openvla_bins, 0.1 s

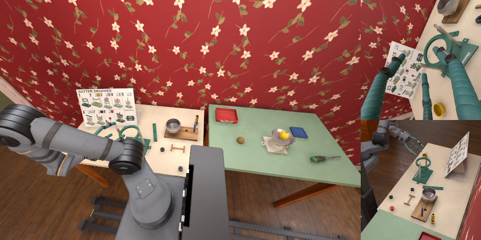R -375 68 784, 27 -35 90, 87 49 -7, 87. Base. Camera 864, 0 -67 -74

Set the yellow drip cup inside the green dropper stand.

113 138 132 133 117 121 173 128 128 128
